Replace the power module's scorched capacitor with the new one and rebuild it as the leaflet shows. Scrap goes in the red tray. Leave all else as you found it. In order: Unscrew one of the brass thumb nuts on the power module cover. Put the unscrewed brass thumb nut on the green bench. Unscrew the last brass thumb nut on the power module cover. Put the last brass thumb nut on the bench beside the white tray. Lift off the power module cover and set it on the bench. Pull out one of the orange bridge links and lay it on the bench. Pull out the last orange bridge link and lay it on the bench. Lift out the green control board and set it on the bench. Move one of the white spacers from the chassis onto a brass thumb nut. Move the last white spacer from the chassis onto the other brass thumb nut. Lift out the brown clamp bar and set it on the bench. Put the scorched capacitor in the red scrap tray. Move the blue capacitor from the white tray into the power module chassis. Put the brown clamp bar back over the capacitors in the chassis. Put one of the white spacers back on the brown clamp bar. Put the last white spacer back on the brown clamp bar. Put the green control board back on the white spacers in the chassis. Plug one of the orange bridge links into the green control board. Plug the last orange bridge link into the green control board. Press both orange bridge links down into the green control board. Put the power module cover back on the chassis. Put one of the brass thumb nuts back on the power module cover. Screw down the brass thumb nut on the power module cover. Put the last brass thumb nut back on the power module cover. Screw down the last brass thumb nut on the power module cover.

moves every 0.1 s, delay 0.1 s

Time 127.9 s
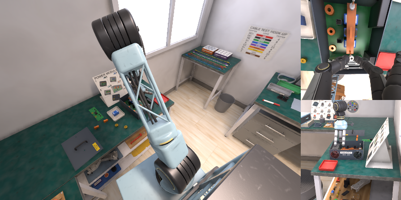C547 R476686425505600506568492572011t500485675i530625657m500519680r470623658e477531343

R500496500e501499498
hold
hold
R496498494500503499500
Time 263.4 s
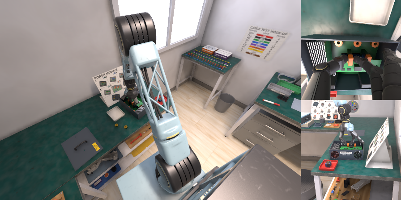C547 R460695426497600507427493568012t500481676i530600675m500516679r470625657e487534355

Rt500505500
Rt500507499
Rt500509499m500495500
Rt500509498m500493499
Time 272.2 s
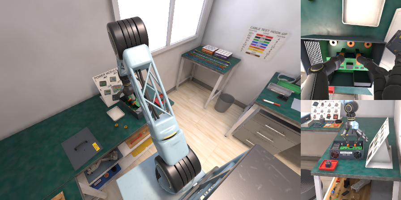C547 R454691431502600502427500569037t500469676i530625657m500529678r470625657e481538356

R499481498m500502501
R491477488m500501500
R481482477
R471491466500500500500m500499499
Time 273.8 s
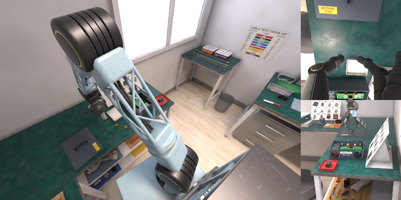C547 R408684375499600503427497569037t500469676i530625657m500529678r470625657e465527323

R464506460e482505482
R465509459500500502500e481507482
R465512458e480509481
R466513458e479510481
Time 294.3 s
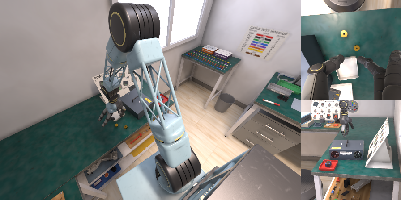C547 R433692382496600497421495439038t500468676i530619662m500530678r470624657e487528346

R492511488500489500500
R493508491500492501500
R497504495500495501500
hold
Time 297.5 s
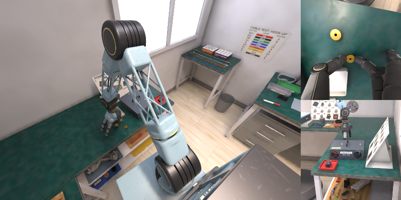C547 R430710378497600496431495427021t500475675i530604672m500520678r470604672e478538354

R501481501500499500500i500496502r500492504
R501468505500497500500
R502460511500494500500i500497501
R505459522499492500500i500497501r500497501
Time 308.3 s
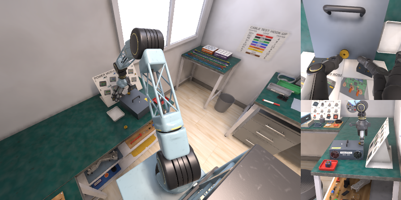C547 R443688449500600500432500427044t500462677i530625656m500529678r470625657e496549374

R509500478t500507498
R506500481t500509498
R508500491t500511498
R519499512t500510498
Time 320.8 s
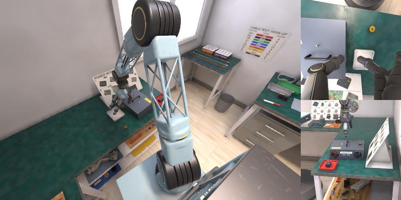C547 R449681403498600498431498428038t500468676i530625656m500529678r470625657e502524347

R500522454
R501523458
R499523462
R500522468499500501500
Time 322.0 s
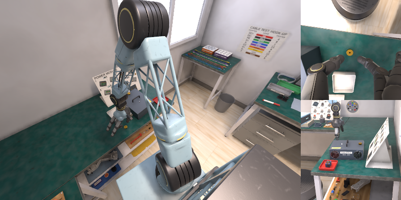C547 R449697373497600496432495427038t500468676i530625656m500529678r470625657e495525346

R500510500
R500520500
R500524501
R500521501500500501500
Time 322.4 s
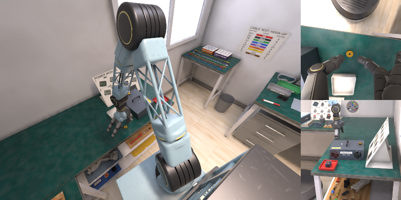C547 R449703373497600496432495427038t500468676i530625656m500529678r470625657e491529350

R501517501
R501513501
R500507500
hold
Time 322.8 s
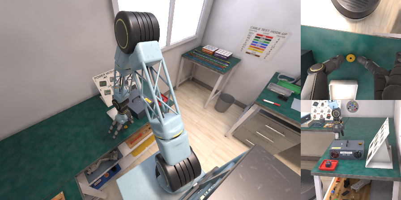C547 R449709374496600496432494427038t500468676i530625656m500529678r470625657e489533354

hold
Rt500501500m500498500
Rt500504500m500495500
Rt500508500m500492500
Rt500511500m500490500
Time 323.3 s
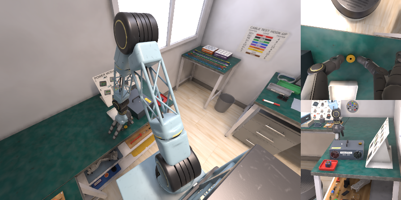C547 R449710374496600496432494427033t500470675i530625656m500527678r470625657e488533354

Rt500501500i500499501m500498499
Rt500503499i500496503m500493498r500497503
Rt500506497i500493506m500488495r500493506
Rt500508497i500493506m500486495r500493506
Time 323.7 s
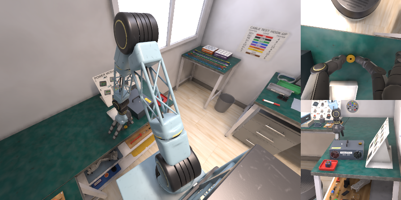C547 R449710374496600496432494427024t500474675i530623658m500521678r470624658e488533354

Rt500508497i500492506m500488496r500492506
Rt500509498i500492506m500488496r500492506
Ri500492506r500492506
Ri500492505r500492505
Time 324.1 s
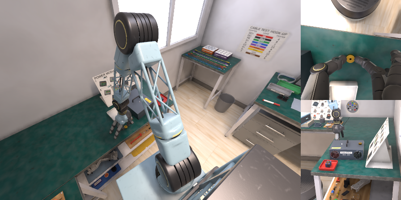C547 R449710374496600496432494427021t500475675i530613666m500520677r470614666e488533354

Ri500492505r500492505
R500498500t500508497i500492505m500487496r500492505
R500492500i500492505r500492505
R501484500500499500500i500492504r500493504
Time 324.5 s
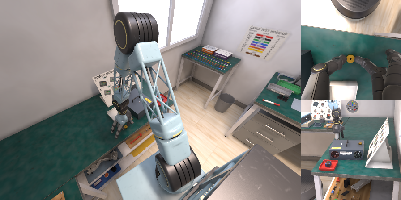C547 R449709374496600496432494427021t500476675i530604672m500520677r470604672e489532353

R502473501500496500500
R504463505500493500500e524479480
R507458513500491500500i500497501r500498501
R511458522500490500500
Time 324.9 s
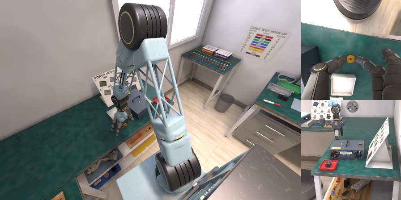C547 R450697375496600496437495422021t500476675i530597675m500521678r470599675e499524346

R516464532499490500500
R519471539499490500500
R521479544499489499500
R523484546500489499500
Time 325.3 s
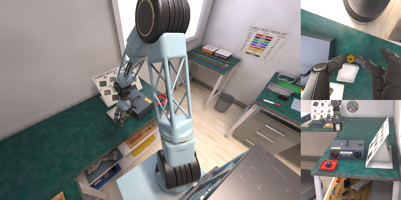C547 R456683387497600495448494415021t500476675i530595676m500521678r470598675e509521344

R523489546500490500500
R524492547500490500500
R523495546500490500500
R521497543500490500500
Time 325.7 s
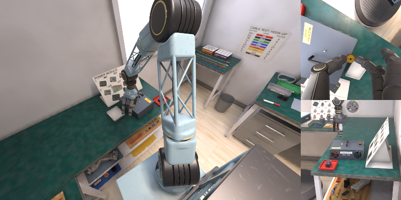C547 R467678409498600494464494407021t500476675i530595676m500521678r470598676e520525353

R519500537501492500500
R517503531501493500500
R511508519
R505512509501498500500
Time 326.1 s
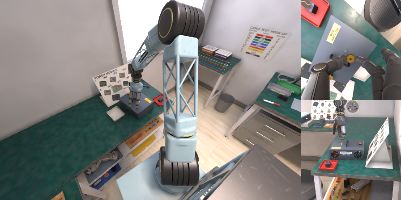C547 R475678424498600494476494403021t500476675i530595676m500520678r470598676e525530360

R500509502
hold
hold
hold
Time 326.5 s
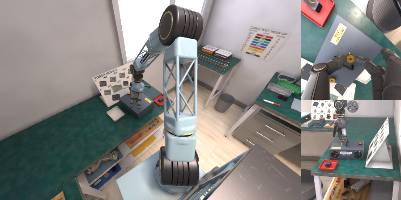C547 R475681425499600494477494403021t500476675i530595676m500520678r470598676e524531361

R500507499
R500513499
R500513500
R499509500
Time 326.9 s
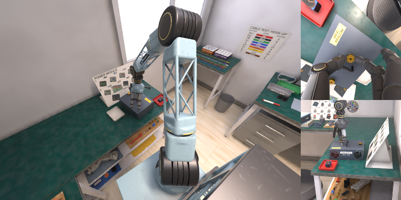C547 R475685425499600494477494403021t500476675i530595676m500520678r470598676e524533363

R499507499
R500506499500502500500
R500504500500508500500
R500502500500514500500
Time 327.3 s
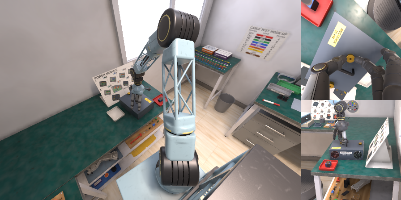C547 R475687425498600494474494404021t500476675i530595676m500520677r470598676e523534364

R500502500500517500500
R500501500500517500500
R500501500500518500500
R500502500500518500500
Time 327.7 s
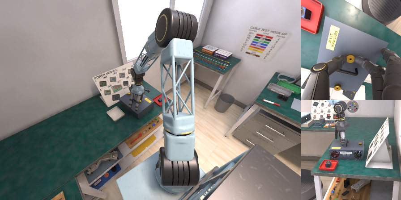C547 R475687425497600495452494413021t500476675i530595676m500520677r470598676e520533363

R500502500500518500500
R500502500500516500500
R499502500500510500500
hold
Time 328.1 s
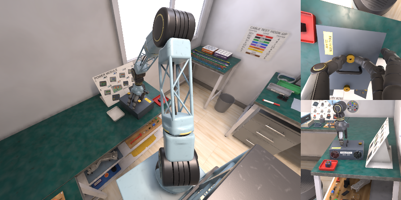C547 R475688426496600496432494427021t500476675i530595676m500520677r470598676e518532362

R500502500500501500500
hold
Rt500506498m500491497
Rt500502499m500497499
Rt500499500m500501500
hold
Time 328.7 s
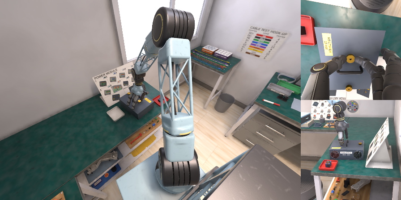C547 R475688426496600496431494428022t500475675i530595676m500521678r470598676e518532362

Rt500499500
Rt500499500m500501500
Rt500497500m500503500
Rt500492500i500510495m500509500r500509495
Ri500517491m500508500r500516491
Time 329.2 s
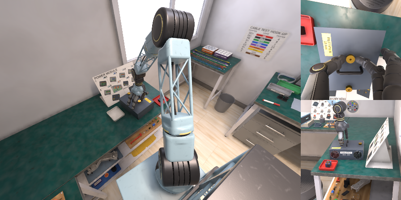C547 R475688425496600496431494428028t500473675i530595676m500523678r470598675e518533362

Rt500495500i500517490r500520487
Rt500499500i500516489r500517488
Ri500513490r500510492
Ri500510493r500509492
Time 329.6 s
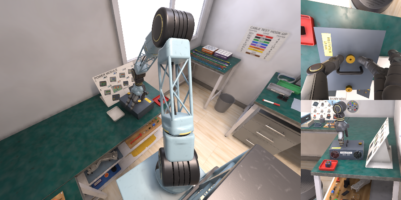C547 R475688425496600496431494428040t500467675i530613666m500530678r470616665e518533362

Ri500506495r500505496
Ri500503497r500504496
R498500500
R492500500501500499500i500505496r500502498
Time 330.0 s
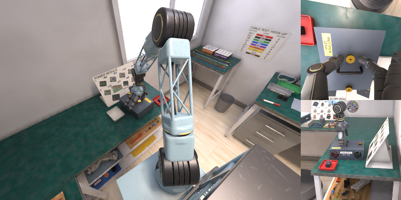C547 R475688425496600496431494428040t500467675i530620661m500531678r470623658e518533362

R485500501502500497500i500505496
R480499499503500497500
R480500497503500497500
R490500494t500501500
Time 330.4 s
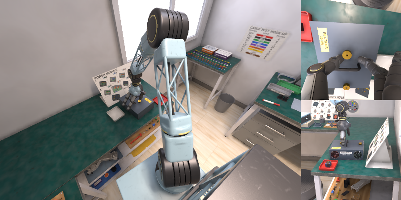C547 R469688425499600499431499428041t500467675i530624658m500531678r470625657e511533361

R500500492
R512500493t500502500
R519500491t500503500
R518501484t500505500
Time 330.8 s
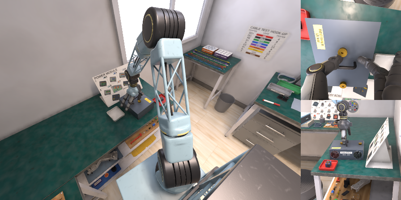C547 R469688424500600501432501427045t500463676i530625657m500531678r470625657e512531359

R512501478t500508499
R507501480t500511499
R510501489t500513498
R521500511t500512498e509502503
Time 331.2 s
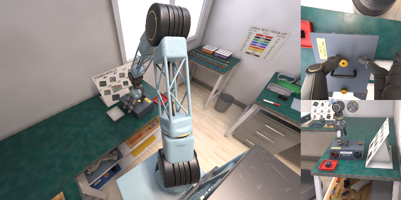C547 R475688417500600500431500428044t500464677i530625657m500531678r470625657e514528356

R530500530e515507511
R521501528t500499500
R503501515t500496500
R487500506
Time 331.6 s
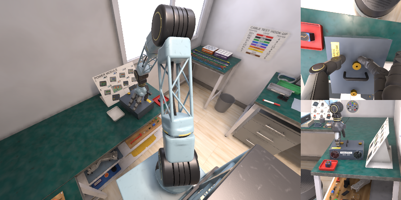C547 R483689426500600499431499428036t500471675i530625657m500531678r470625657e517531360

R481499507t500496500
R484500514m500496500
R490500518t500499500m500492499
R493500516m500491499
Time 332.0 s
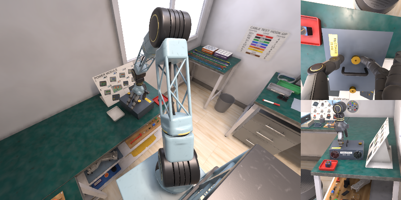C547 R477688430500600500431500428047t500467676i530625657m500538679r470625657e515534363

R490500507m500489498
R478500488m500489498
R468501473m500494499
R478501474m500501500
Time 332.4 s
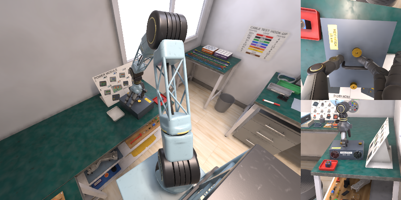C547 R470688429500600500431500428037t500467676i530625657m500527677r470625657e510533362

R497500485m500504500
R513500492t500501500m500504501
R520500491
R519500483t500504500
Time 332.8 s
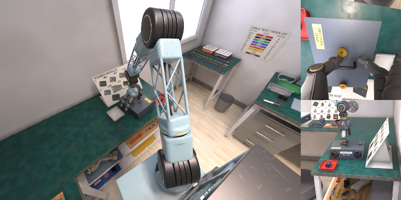C547 R469688424500600501432501427044t500463676i530625657m500530678r470625657e511531359

R511500478
R507500480t500511498
R509500489t500513498
R520500511t500513497
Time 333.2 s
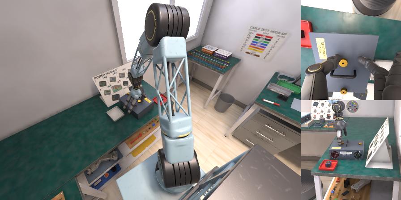C547 R474688417500600500431500428045t500463677i530625657m500531678r470625657e513528356

R528500529t500509498
R519500528t500501500
R502501516t500496501
R487500507
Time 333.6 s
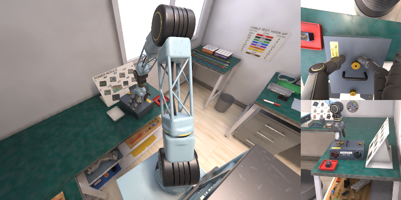C547 R482688426500600499431499428037t500472675i530625657m500532678r470625657e517531360

R482500508
R486500514m500495499
R492500518m500493499
R495500516m500492498
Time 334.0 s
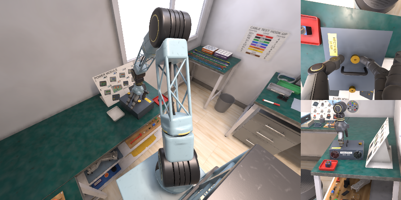C547 R477688430500600500431500428045t500468676i530625657m500536679r470625657e515534364

R492500507m500491498
R479500488m500491498
R470499472
R479499473m500501500
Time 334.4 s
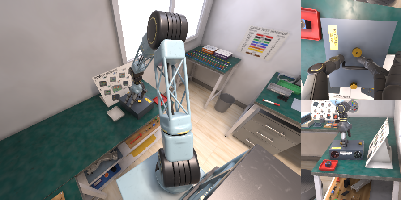C547 R470688429500600500431500428036t500468676i530625657m500528677r470625657e510533362

R497499484m500503501
R512500492
R519499490
R520500482t500504499m500501500
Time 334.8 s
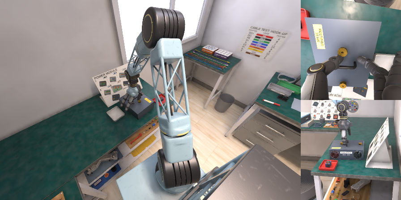C547 R469688424500600501432501427044t500462677i530625657m500530678r470625657e512531359

R513501478t500508498
R507502482t500511498
R509501492t500512498
R519500512t500512498
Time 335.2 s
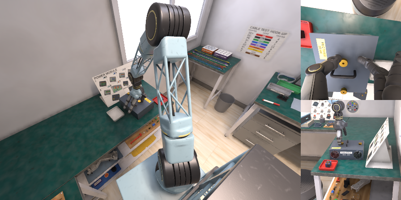C547 R475688417500600500431500428043t500464676i530625657m500530678r470625657e514528356

R527499529t500508498e513507511
R518500528t500499500
R502500516t500496501
R487500508
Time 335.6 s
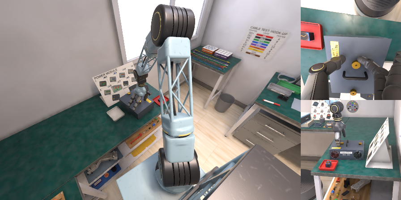C547 R482688426500600499431499428037t500471675i530625657m500532678r470625657e517531360

R480500510t500497501
R484501515m500493499
R490500518m500492499
R493500514m500491499
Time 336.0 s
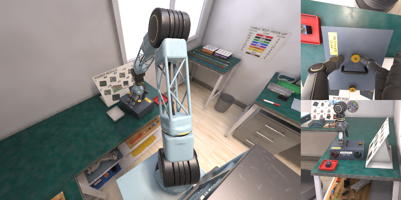C547 R476688431500600500431500428045t500468676i530625657m500536679r470625657e514534364

R490500506m500490498
R477499486m500495499
R468498471m500501500
R479498473
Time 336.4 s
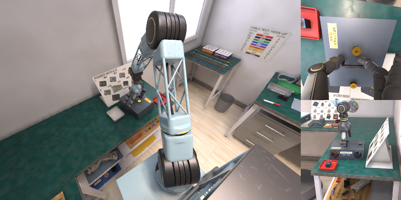C547 R469688429500600500431500428036t500468676i530625657m500527677r470625657e509533362

R499499484m500503501
R515500492
R521501491m500501500
R521502482
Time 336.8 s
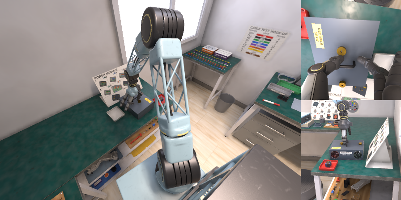C547 R467687424500600501432501427040t500467676i530625657m500530678r470625657e510531359

R514502476
R511502482t500511498
R512501492t500513497
R510500499t500513497
